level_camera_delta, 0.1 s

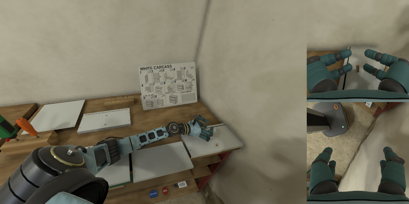R 357 363 13, 0 100 0, 77 0 63, 112, tips 19 -66 131, 19 66 131, -19 66 131, -19 -66 131. L 307 485 406, 98 10 16, 16 0 -99, 24, tips 19 20 109, 19 -20 109, -19 -20 109, -19 20 109. Base. Head 37 38. Camera 554, 0 61 79, 100 0 0

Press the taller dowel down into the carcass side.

R500500500500500500500t500500500i500500500m500501500r500500500 L493474499500500500501t500500500i500500500m500500500r500500500 B500500500
